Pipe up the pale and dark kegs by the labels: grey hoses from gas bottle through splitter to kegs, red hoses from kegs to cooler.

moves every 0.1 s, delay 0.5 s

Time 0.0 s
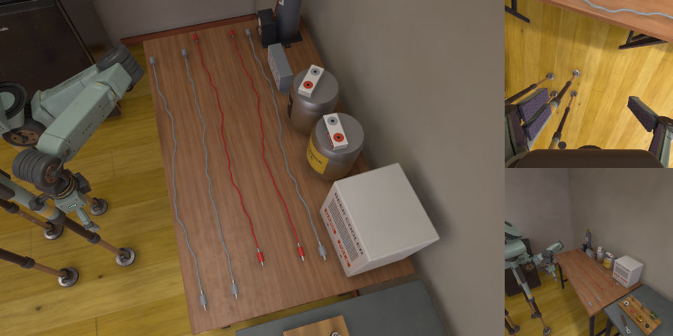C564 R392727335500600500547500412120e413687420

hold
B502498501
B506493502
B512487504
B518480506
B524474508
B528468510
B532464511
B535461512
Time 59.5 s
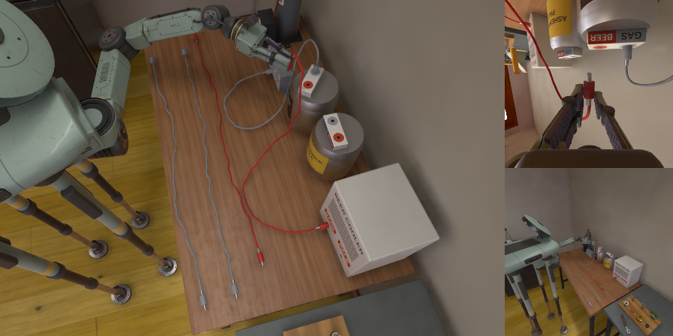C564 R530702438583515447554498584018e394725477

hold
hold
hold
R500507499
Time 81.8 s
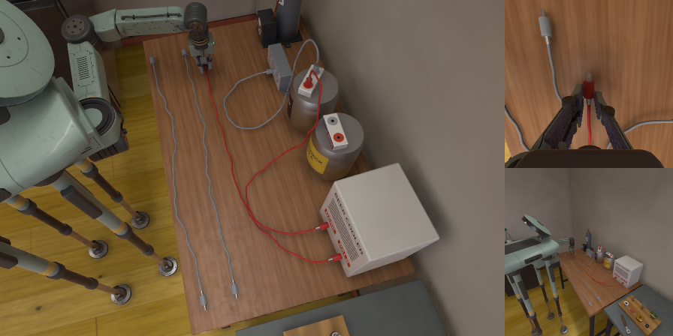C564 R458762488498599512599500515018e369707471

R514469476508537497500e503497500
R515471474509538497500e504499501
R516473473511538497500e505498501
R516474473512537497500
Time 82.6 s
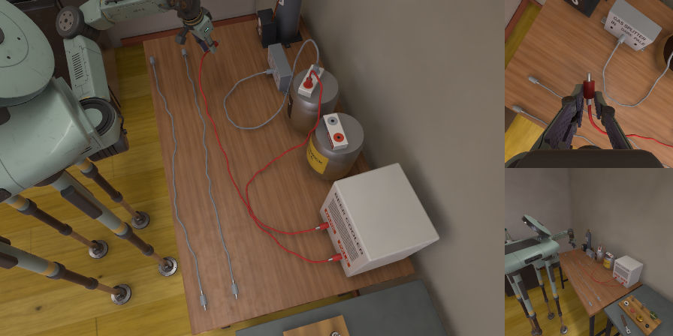C564 R468722473522596518568499426018e371697470

R518472472517534499500e518491500
R518472472518534500500e520491500
R518472472519534500500e521489499
R517472472519534501500
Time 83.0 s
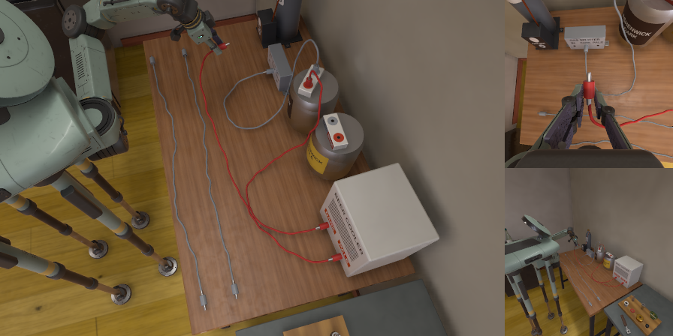C564 R475710461536591521521514403018e376697471

R515474473520533502500
R514476473520532502500
R512477473521532502500e521489496
R511478474521532503500e519488495
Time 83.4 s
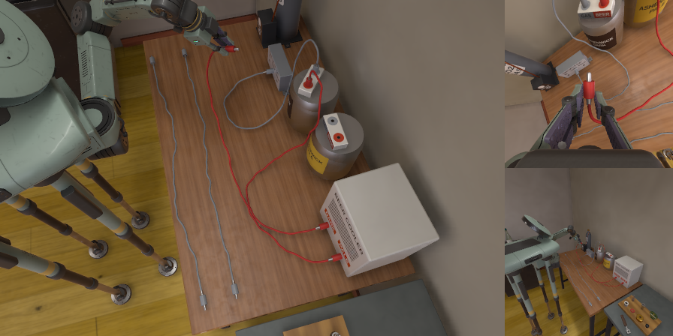C564 R482699449548585522474538411018e384693471

R510479473521533504500e520488494
R508481474521532504500
R507483474521532504500
R507484474521532504500
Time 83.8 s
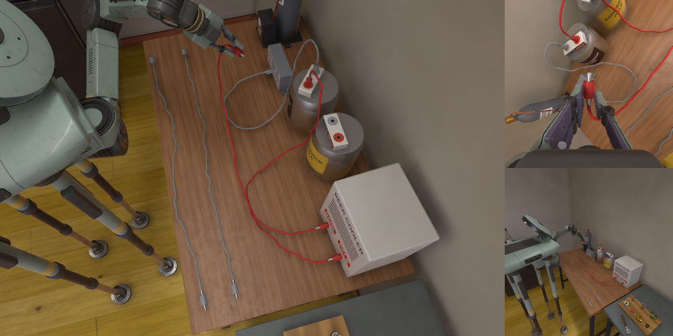C564 R489688437556580520437558448018e394688470

R508486474522531504500e520490492
R509488474523531503500e518490491
R511491473524531502500e520491491
R514493472524530501500e522492490
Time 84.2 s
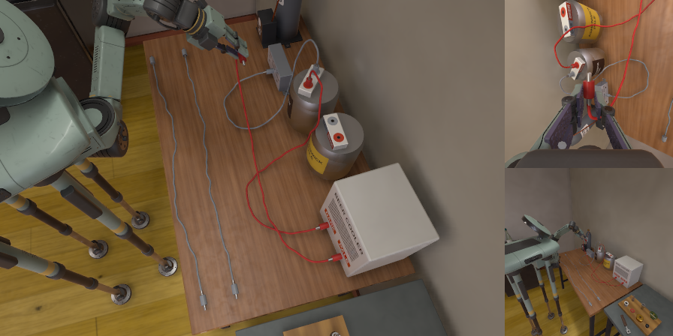C564 R493679426561577517421562501018e402683467

R518497471525528500500e522491489
R522500470527527500500e522491487
R530505469529525498500e526491484
R538511468530522496500e537498483
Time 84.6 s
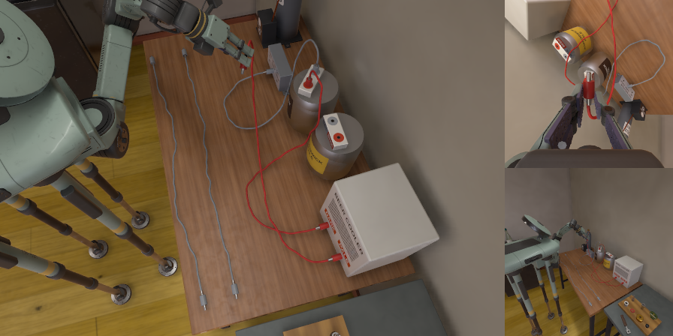C564 R496673415563576512431548554018e411679464

R545518468530517494500e548507481
R551523469528511492500e554514478
R553526473524505489500e552518476
R554529476520501487500e548520476
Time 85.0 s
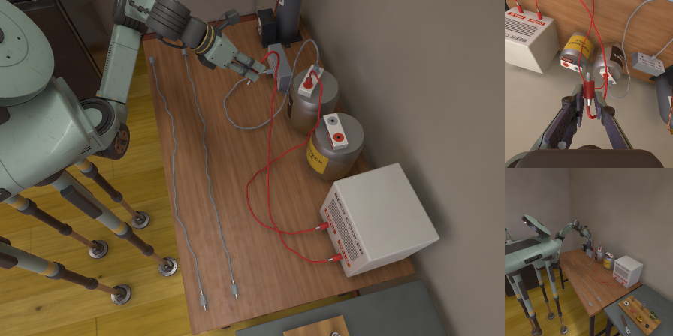C564 R503671402568573513462520590018e421675459

R554534481514497484500e539519478
R552537487507494482500e537529481
R549541496498491478500e534541487
R543542504489490475500
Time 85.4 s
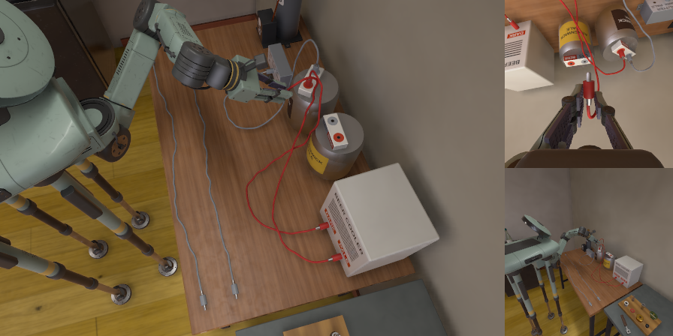C564 R522678389576560523486481597018e439676450

R532536509485492477500e515535500
R523530509485494480500e509527502
R514520508488497486500e504519503
R509513506492498491500
